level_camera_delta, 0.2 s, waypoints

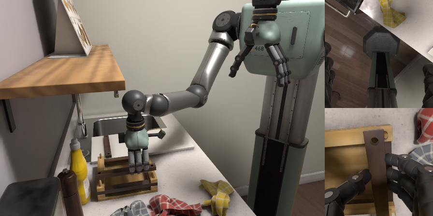R -89 458 691, 0 100 0, 22 0 -98, 18, tips 0 -19 145, 23 16 146, 0 16 147, -23 17 146. L 266 138 656, 0 100 0, -70 0 71, 126, tips 0 76 145, 23 -74 147, 0 -74 147, -23 -74 147. Base. Camera 1465, 0 33 94, 100 1 0

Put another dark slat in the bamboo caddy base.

R503501491500500500485t500527486i500485494m500484493r500484494 L500500500 B500500500
